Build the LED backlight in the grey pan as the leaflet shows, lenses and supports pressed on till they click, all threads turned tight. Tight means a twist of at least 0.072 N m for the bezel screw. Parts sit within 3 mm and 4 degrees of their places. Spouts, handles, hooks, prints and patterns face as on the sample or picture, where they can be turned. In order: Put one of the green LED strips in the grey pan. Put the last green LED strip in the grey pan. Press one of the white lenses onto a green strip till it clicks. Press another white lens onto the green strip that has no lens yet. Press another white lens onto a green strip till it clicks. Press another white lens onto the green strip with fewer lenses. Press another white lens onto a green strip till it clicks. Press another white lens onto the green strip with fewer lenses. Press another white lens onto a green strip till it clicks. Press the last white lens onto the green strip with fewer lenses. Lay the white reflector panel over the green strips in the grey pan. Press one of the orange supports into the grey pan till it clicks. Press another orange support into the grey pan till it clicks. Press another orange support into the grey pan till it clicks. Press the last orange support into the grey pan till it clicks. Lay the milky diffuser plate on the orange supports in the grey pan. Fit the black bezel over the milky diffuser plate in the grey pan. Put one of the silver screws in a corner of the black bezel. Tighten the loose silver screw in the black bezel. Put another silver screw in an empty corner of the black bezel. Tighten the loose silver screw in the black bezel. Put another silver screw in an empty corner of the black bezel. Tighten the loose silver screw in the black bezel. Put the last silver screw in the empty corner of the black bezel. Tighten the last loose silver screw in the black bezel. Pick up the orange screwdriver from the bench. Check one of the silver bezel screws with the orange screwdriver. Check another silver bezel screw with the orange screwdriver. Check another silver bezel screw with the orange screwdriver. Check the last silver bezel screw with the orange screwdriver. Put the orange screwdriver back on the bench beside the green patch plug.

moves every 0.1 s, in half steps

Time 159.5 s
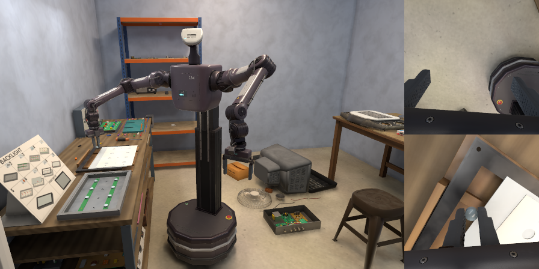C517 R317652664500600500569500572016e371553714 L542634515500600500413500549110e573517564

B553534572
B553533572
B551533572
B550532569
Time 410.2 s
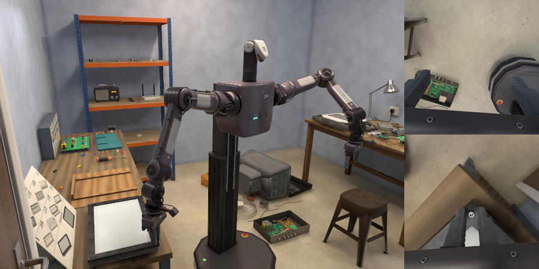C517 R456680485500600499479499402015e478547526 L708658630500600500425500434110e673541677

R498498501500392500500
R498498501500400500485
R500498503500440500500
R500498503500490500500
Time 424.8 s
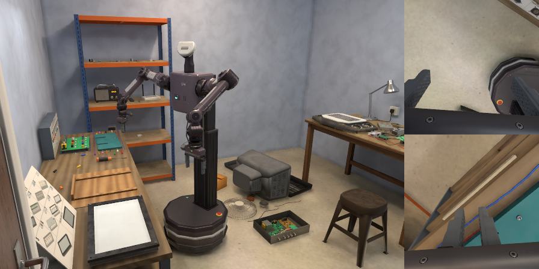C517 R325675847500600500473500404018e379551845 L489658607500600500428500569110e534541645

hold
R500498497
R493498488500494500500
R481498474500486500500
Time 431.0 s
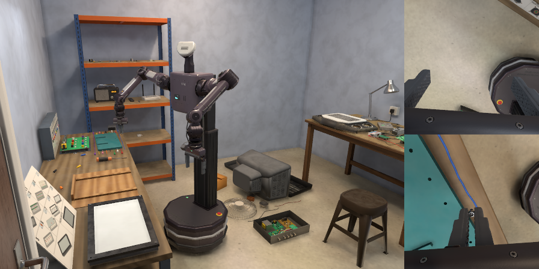C517 R328672819500600500600500504007e377550843 L489658607500600500428500569110e534541645

B508504508
B513506513
B518508517
B522510521
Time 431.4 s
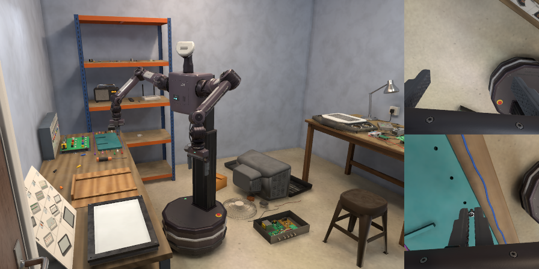C517 R323672806500600500600500508007e372550833 L494658601500600500425500566110e536541642

B525513525
B529515529
B533517532
B536518535
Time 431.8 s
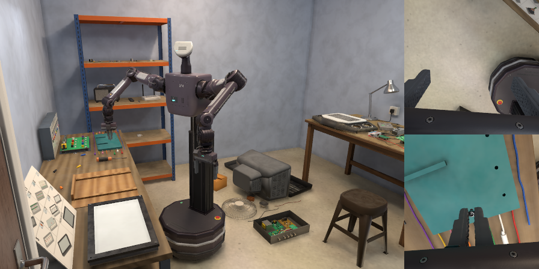C517 R316672776500600500598500517007e363550810 L505658588500600500419500559110e543541633

B539520539
B542522542
B545524545
B547525547
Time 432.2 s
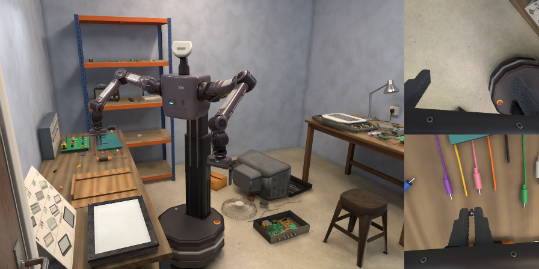C517 R310672733500600500595500530007e353550774 L523658572500600500412500547110e554541622

B550526550
B551527551
B553528553
B554529555
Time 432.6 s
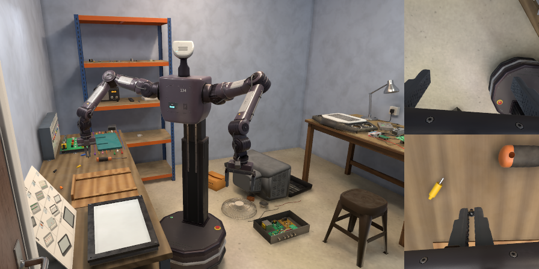C517 R311672688500600500590500543007e347550729 L544658557500600500406500535110e570541610

B556530556
B556530556
B556530556
B556530557
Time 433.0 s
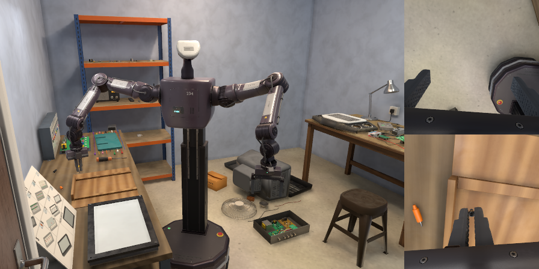C517 R322672624500600500580500560007e349550678 L576658542500600500401500516110e589541600

B556530556
B555529555
B554529554
B553529554
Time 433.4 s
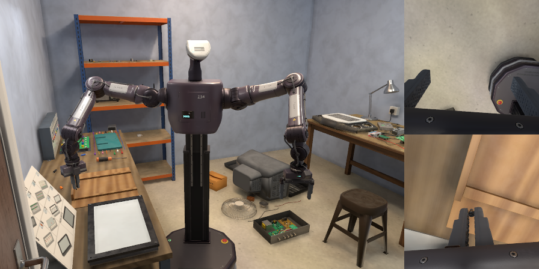C517 R342672572500600500569500573007e359550630 L606658534500600500400500499110e609541594

B552528552
R503498503498500501500 B550526550
B548525547
B545523544
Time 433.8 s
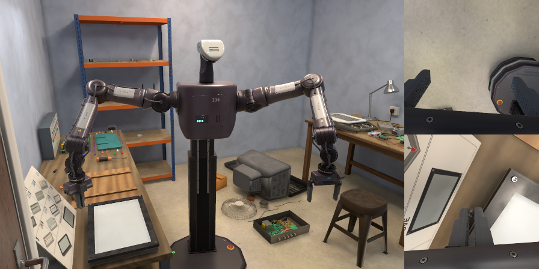C517 R367672529500600500557500582007e376550588 L634659531500600500401500484110e628541591

B542522542
B539520540
B536518536
B533516532
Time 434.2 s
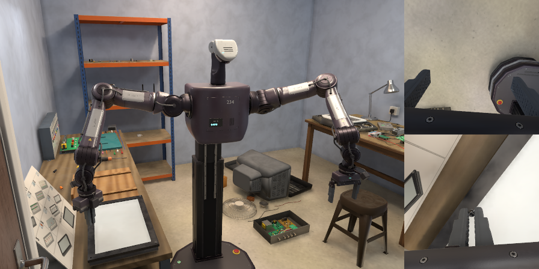C517 R390672499500600500547501588007e393549557 L655659533500600500404500472110e643541591

B529515529
B525513525
B521511521
B517508517
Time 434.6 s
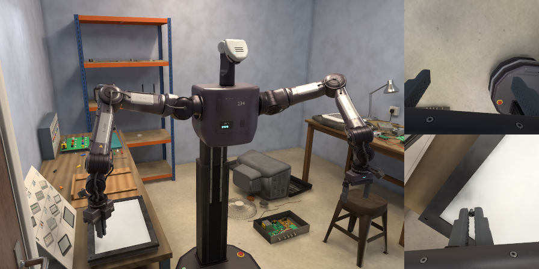C517 R407672482500600500540500592007e406549538 L669659535500600500406500465110e652541592

B513506513
B509504509
B504502504
hold
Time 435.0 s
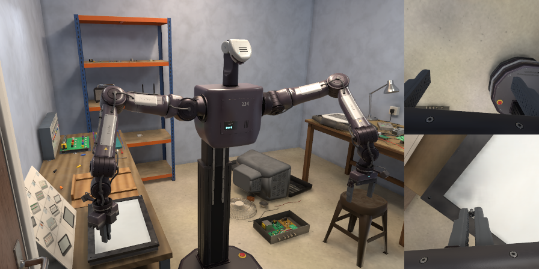C517 R412672476500600500538500592007e411549531 L672659535500600500407500463110e656541592

hold
hold
hold
R503498500
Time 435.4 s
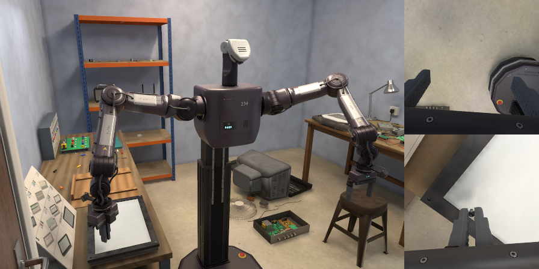C517 R411672477500600499538500592007e411550532 L672658536500600500407500463110e656541592

hold
hold
hold
R491498489500494500500
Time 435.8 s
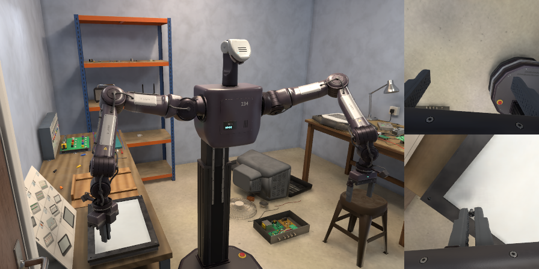C517 R411672477500600500538500593007e411550532 L672658535500600500407500463110e656541592

R480500473500488500500
R467502454500480500500
R461502444500476500500
R464500454500480500500
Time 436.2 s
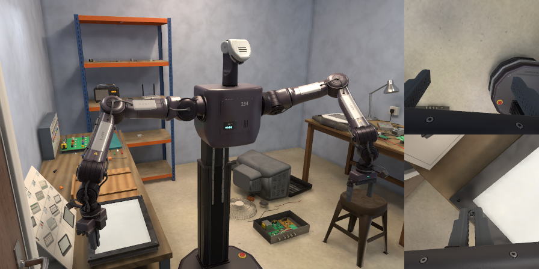C517 R405672467500600500525500597007e411559528 L672658535500600500407500463110e656541592

R476500471500480500500
R490498488498450501500
R499498498498418501500
R500496503498404501500
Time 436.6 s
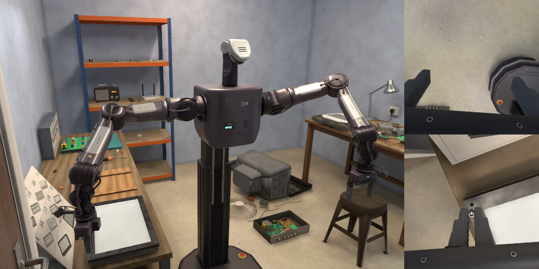C517 R402672463500600500479500598007e412565527 L672658535500600500407500463110e656541592

R501498504500400500500
R501498502500398500500
R501498502500400500500
R500498503500400500500
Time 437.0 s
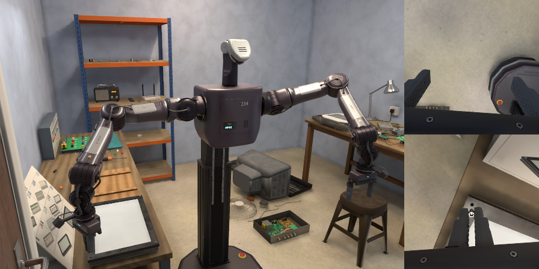C517 R402672463500600500417500556007e412565527 L672658535500600500407500463110e656541592

R501498504498400501500
R501498504498400501500
R500498503500400500500
R500498503500400500500
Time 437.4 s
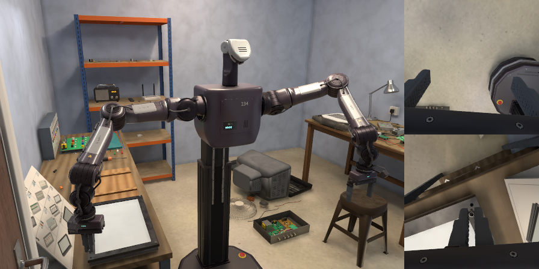C517 R402672463500600500402500483007e412565527 L672658535500600500407500463110e656541592

R500498503500400500500
R500498503500400500500
R503498503500406500500
R503498503500442500500
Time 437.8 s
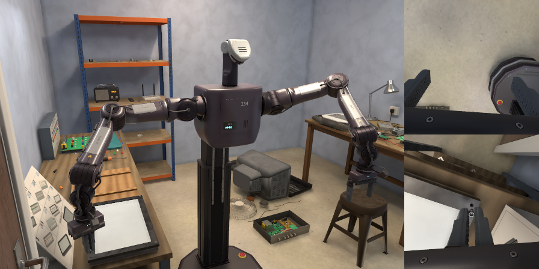C517 R402672463500600500436500423007e412565527 L672658535500600500407500463110e656541592

R500496503500480500500
hold
hold
R501512504
